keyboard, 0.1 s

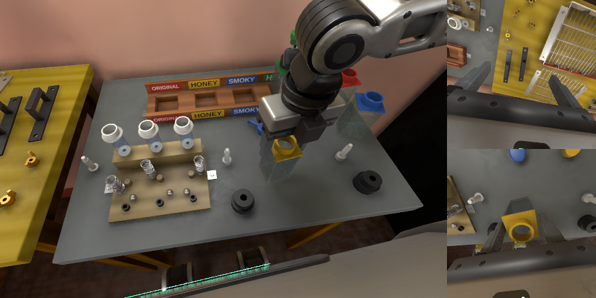R 111 318 215, 0 100 0, 96 0 28, 64. L -439 103 220, 0 100 0, -98 0 -20, 110. Base. Head -11 56. Camera 1210, 0 83 56, 100 0 0

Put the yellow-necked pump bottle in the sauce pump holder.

-
